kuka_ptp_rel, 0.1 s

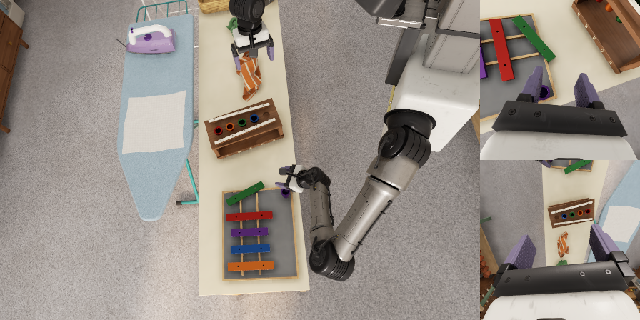R joints 108 9 -81 76 113 -93 127, 515 69 600, -6 25 -97, 82 57 10, 94. L joints 34 65 -88 127 -19 -61 -84, 390 278 147, 79 -4 -61, -5 -100 0, 56. Torso joints 493. Base. Camera 190 682 1483, 27 -30 -92, -93 -32 -17

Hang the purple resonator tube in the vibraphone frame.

L: PTP_REL {A1 -1.63, A2 0.77, A3 -0.21, A4 -0.90, A5 -2.15, A6 0.32, A7 2.37}
